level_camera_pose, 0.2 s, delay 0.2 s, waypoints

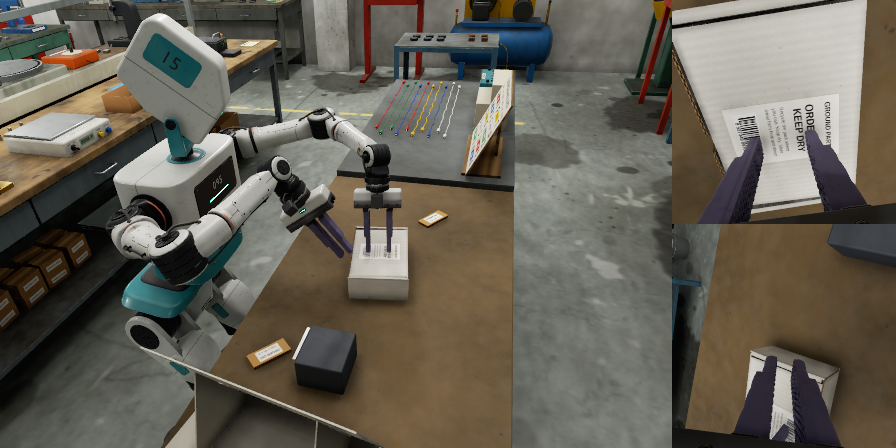R -18 701 973, 57 82 -6, -81 57 10, 16. L 78 808 1125, -1 95 -31, 99 -3 -12, 46. Base. Camera 1700, -3 54 84, 100 5 0
R495675493557582494419557510016 L519702531499595469599497488046 B500500500

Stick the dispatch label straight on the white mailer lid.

R495675493557582493419558509016 L515703532499595470599498488046
